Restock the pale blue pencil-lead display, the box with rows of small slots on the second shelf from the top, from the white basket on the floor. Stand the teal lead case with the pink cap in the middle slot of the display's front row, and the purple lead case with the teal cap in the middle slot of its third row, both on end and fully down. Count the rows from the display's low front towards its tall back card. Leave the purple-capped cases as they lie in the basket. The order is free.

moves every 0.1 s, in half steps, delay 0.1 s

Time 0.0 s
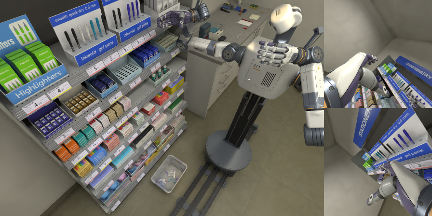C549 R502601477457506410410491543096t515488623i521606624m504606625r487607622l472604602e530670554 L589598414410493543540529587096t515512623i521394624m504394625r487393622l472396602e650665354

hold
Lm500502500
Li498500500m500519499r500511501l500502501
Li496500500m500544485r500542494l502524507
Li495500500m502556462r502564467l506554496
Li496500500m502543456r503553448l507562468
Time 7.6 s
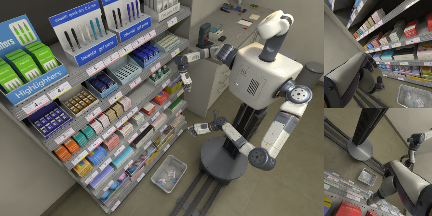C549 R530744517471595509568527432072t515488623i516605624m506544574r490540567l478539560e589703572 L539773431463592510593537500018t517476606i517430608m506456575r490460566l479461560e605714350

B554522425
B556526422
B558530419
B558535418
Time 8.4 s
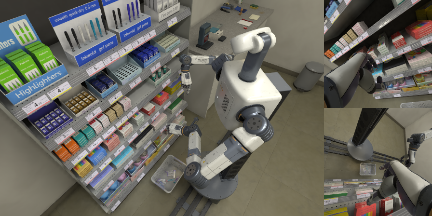C549 R533744516479595522529527408072t515488623i516605624m506544574r490540567l478539560e611703538 L502773436472592526582537457018t517476606i517430608m506456575r490460566l479461560e523714333

B548556414
B542557415
B538559415
B533558418
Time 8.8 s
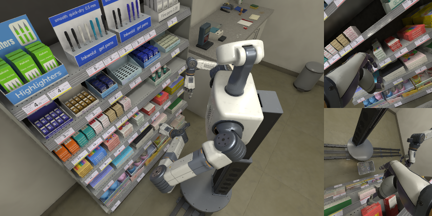C549 R540744505485595526505527404072t515488623i516605624m506544574r490540567l478539560e621703506 L489773436479592532569537438018t517476606i517430608m506456575r490460566l479461560e484714331

B528557421
B523557422
B519554426
B515550430
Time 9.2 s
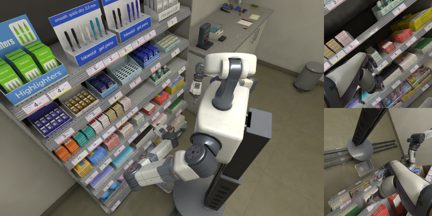C549 R551744490492595529482527406072t515488623i516605624m506544574r490540567l478539560e629703471 L485773434488592536552537423018t517476606i517430608m506456575r490460566l479461560e455714334

B510547434
B507544438
B505539443
B502535447
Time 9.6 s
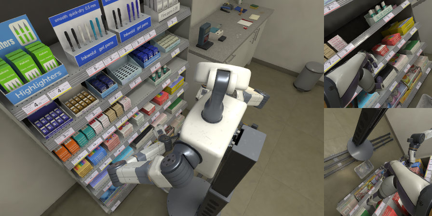C549 R561744473498595530463527411072t515488623i516605624m506544574r490540567l478539560e634703439 L485773432495592538536537414018t517476606i517430608m506456575r490460566l479461560e436714340

B500530453
B500526459
B500521465
B499517470
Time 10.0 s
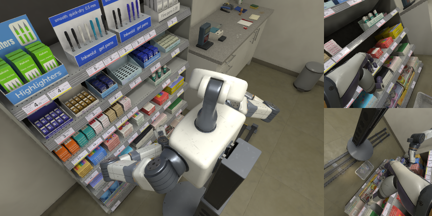C549 R569744459502595531451528417072t515488623i516605624m506544574r490540567l478539560e637703416 L488773429501592538523537410018t517476606i517430608m506456575r490460566l479461560e426714345

B498513477
B499510483
B499506489
hold
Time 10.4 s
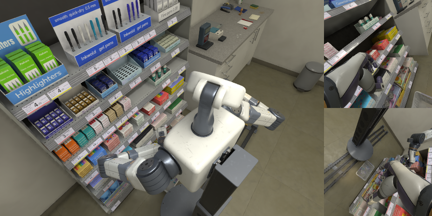C549 R574744452504595530445528421072t515488623i516605624m506544574r490540567l478539560e638703404 L491773428503592538516537409018t517476606i517430608m506456575r490460566l479461560e423714349

hold
hold
hold
hold
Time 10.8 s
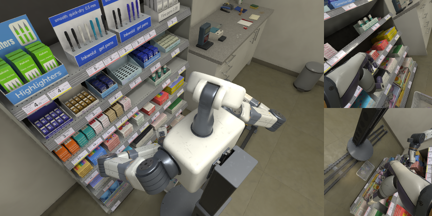C549 R574744452505595530444528422072t515488623i516605624m506544574r490540567l478539560e638703402 L492773428504592538516537408018t517476606i517430608m506456575r490460566l479461560e422714349

hold
R500502500 L500502500
R500508500e500506500 L500508500e500506500
R500516500e500516500 L500516500e500516500
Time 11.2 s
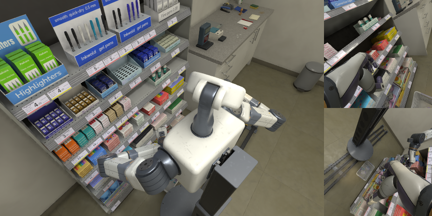C549 R574744451505595530444528422072t515488623i516605624m506544574r490540567l478539560e638703402 L491773428504592538516537408018t517476606i517430608m506456575r490460566l479461560e423714349

R500522500e500526500 L500522500e500524500
R500530500e500532500 L500530500e500532500
R500538500e500538500 L500538500e500538500
R500546500e500542500 L500546500e502544500
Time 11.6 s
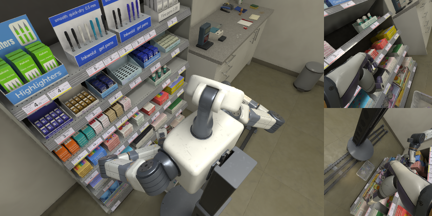C549 R574748451505595530444528422072t515488623i516605624m506544574r490540567l478539560e638708402 L491777428504592538516537408018t517476606i517430608m506456575r490460566l479461560e423718349

R500554500e500546498 L500552500e503548497
R500554500e500546498 L500554500e503550497
R500548500e500546500 L500548500e502546500
R500546500e500544500 L500546500e500546500
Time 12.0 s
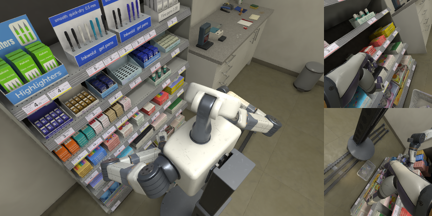C549 R574758451505595530444528422072t515488623i516605624m506544574r490540567l478539560e638716402 L491787428504592538516537408018t517476606i517430608m506456575r490460566l479461560e423728349

R500546500e500546500 L500546500e500546500
R500546500e500546500 L500546500e500546500
R500544500e500546500 L500546500e500546500
R500544500e500546500 L500544500e500544500
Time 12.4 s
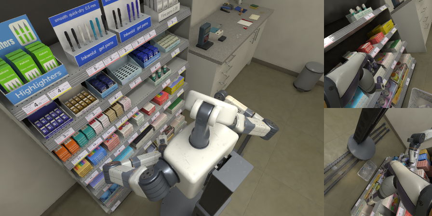C549 R574768451505595530444528422072t515488623i516605624m506544574r490540567l478539560e638725402 L492797428504592538516537408018t517476606i517430608m506456575r490460566l479461560e423737349

R500542500e500544500 L500540500e498542500
R500544500e500544500 L500542500e500544500
R500544500e500544500 L500544500e500544500
R500544500e500544500 L500546500e500544500
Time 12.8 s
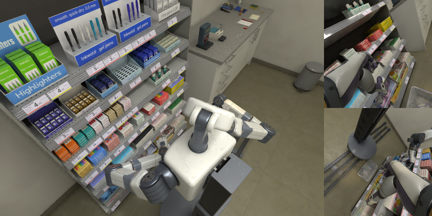C549 R574776451505595530444528422072t515488623i516605624m506544574r490540567l478539560e638734402 L492805428504592538515537408018t517476606i517430608m506456575r490460566l479461560e423746349

R500542500e500542500 L500542500e500542500
R500542500e500542500 L500542500e500542500
R500542500e500542500 L500542500e500542500
R500542500e500542500 L500542500e500544500
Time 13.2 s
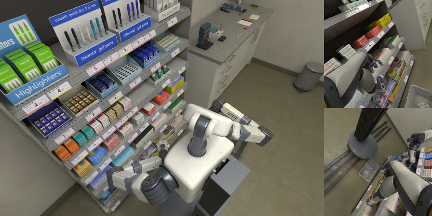C549 R574785451505595530444528422072t515488623i516605624m506544574r490540567l478539560e638743402 L492814428504592538515537408018t517476606i517430608m506456575r490460566l479461560e423754349

R500542500e500544500 L500542500e500544500
R500546500e500544500 L500546500e500546500
R500544500e500546500 L500546500e500544500
R500544500e500544500 L500544500e500544500
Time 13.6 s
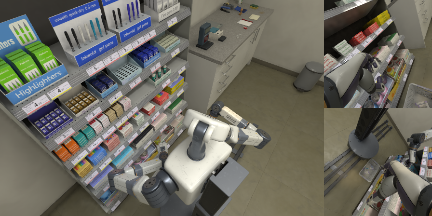C549 R574793451505595530444528422072t515488623i516605624m506544574r490540567l478539560e638752402 L492823428504592538516537408018t517476606i517430608m506456575r490460566l479461560e423763349

R500544500e500544500 L500542500e500544500
R500544500e500544500 L500542500e498544500
R500542500e500544500 L500544500e498544500
R500542500e500544500 L500544500e500544500
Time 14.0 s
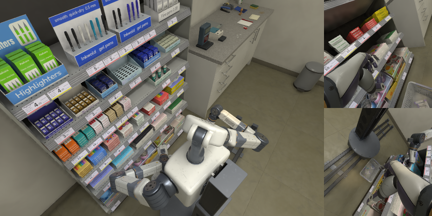C549 R574802451505595530444528422072t515488623i516605624m506544574r490540567l478539560e638760402 L492831428504592538516537408018t517476606i517430608m506456575r490460566l479461560e423772349

R500546500e500544500 L500546500e500546500
R500546500e500546500 L500544500e500544500
R500544500e500544500 L500544500e500544500
R500544500e500544500 L500544500e500544500
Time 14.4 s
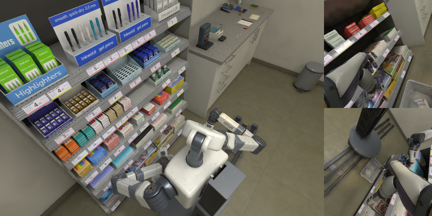C549 R574811451505595530444528422072t515488623i516605624m506544574r490540567l478539560e638769402 L492840428504592538516537408018t517476606i517430608m506456575r490460566l479461560e423781349

R500544500e500544500 L500546500e500546500
R500544500e500544500 L500544500e500544500
R500542500e500544500 L500542500e500542500
R500538500e500542500 L500538500e498540502
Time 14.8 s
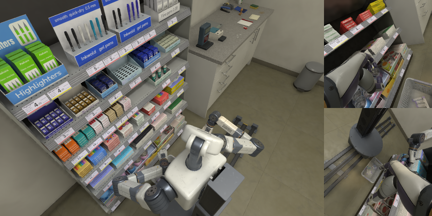C549 R574820451505595530444528422072t515488623i516605624m506544574r490540567l478539560e638778402 L492849428504592538516537408018t517476606i517430608m506456575r490460566l479461560e423789349

R500532500e500542502 L500532500e497538503
R500524500e500532502 L500524500e497530503
R500514500e500518502 L498514500e498518500
R500506500
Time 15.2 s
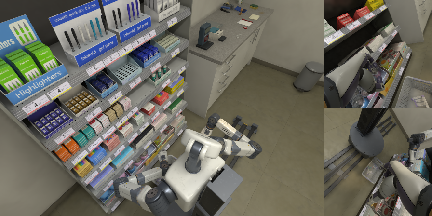C549 R574826451505595530444527422072t515488623i516605624m506544574r490540567l478539560e638786402 L492856428504592538515537408018t517476606i517430608m506456575r490460566l479461560e423797349

L500502500
hold
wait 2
R500502500 L500504500
R500508500e500508500 L500510500e500508500
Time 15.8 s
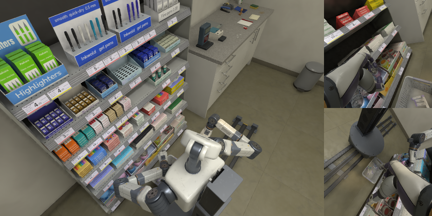C549 R574827451505595530444528422072t515488623i516605624m506544574r490540567l478539560e638787402 L491856428504592538516537408018t517476606i517430608m506456575r490460566l479461560e422797349

R500516500e500518500 L500516500e500516500
R500526500e500526500 L500524500e498524500
R500532500e500534500 L500532500e500532500
R500540500e500540500 L500540500e500540500
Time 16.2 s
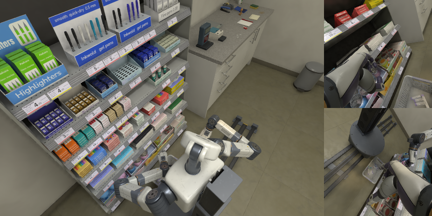C549 R574831451505595530444528422072t515488623i516605624m506544574r490540567l478539560e638789402 L491860428504592538515537408018t517476606i517430608m506456575r490460566l479461560e423800349

R500546500e500544500 L500546500e502546500
R500554500e500546498 L500554500e502550498
R500556500e500548498 L500556500e503550497
R500552500e500546498 L500552500e502548500
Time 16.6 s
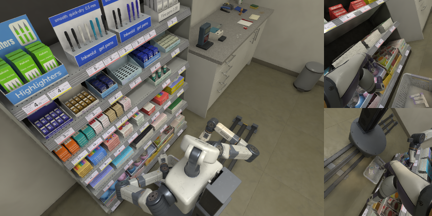C549 R574841451505595530444528422072t515488623i516605624m506544574r490540567l478539560e638798402 L491870428504592538516537408018t517476606i517430608m506456575r490460566l479461560e423809349

R500546500e500544500 L500546500e500544500
R500544500e500544500 L500544500e500544500
R500542500e500544500 L500542500e500544500
R500544500e500544500 L500544500e500544500
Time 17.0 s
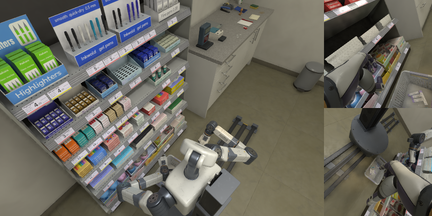C549 R574850451505595530444528422072t515488623i516605624m506544574r490540567l478539560e638807402 L491879428504592538516537408018t517476606i517430608m506456575r490460566l479461560e423818349

R500542500e500544500 L500542500e500544500
R500544500e500544500 L500544500e500544500
R500544500e500544500 L500544500e500544500
R500544500e500544500 L500544500e500544500
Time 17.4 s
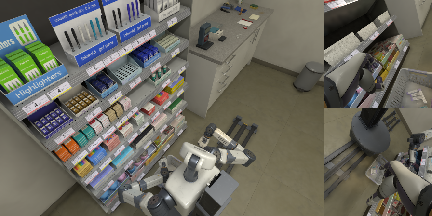C549 R574859451505595530444528422072t515488623i516605624m506544574r490540567l478539560e638816402 L492888428504592538516537408018t517476606i517430608m506456575r490460566l479461560e423827349

R500544500e500544500 L500542500e500544500
R500544500e500544500 L500542500e500544500
R500542500e500544500 L500544500e500544500
R500544500e500544500 L500546500e500544500
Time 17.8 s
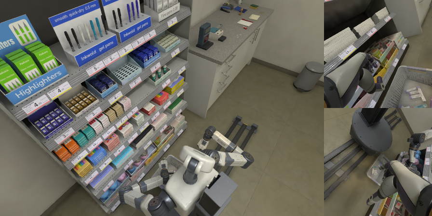C549 R574867451505595530444528422072t515488623i516605624m506544574r490540567l478539560e638824402 L492896428504592538515537408018t517476606i517430608m506456575r490460566l479461560e423836349

R500546500e500544500 L500546500e500544500
R500546500e500544500 L500544500e500544500
R500542500e500544500 L500542500e500544500
R500542500e500544500 L500542500e498544500
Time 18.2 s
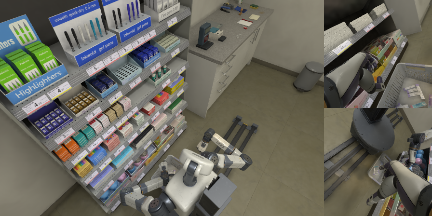C549 R574876451505595530444528422072t515488623i516605624m506544574r490540567l478539560e638833402 L492905428504592538515537408018t517476606i517430608m506456575r490460566l479461560e423844349

R500544500e500544500 L500544500e500544500
R500544500e500544500 L500544500e500544500
R500544500e500544500 L500544500e500544500
R500546500e500546500 L500546500e500546500
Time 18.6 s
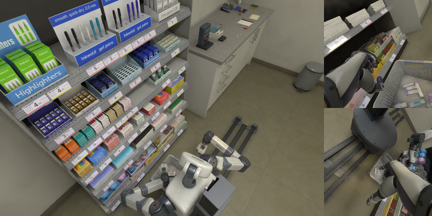C549 R574885451505595530444528422072t515488623i516605624m506544574r490540567l478539560e638842402 L492914428504592538516537408018t517476606i517430608m506456575r490460566l479461560e423853349

R500546500e500546500 L500546500e500546500
R500544500e500544500 L500544500e500544500
R500544500e500544500 L500544500e500544500
R500544500e500544500 L500546500e500544500
